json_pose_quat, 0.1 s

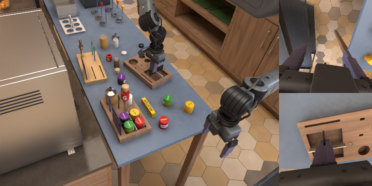R 231 -244 72, 1 -1 -100, 31 -95 1, 3. L 255 298 179, 0 0 -100, 0 -100 0, 94. Base. Camera 698 591 851, -30 -64 -71, -92 38 5
{"right": {"position": [0.231, -0.244, 0.072], "rotation": [0.004, 0.988, 0.156, 0.002], "gripper": 0.003}, "left": {"position": [0.255, 0.298, 0.179], "rotation": [0.000, -1.000, 0.000, 0.000], "gripper": 0.094}, "base": [0.000, 0.000, 0.000]}

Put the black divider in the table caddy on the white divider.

{"right": {"position": [0.231, -0.244, 0.060], "rotation": [0.004, 0.988, 0.156, 0.003], "gripper": 0.000}}
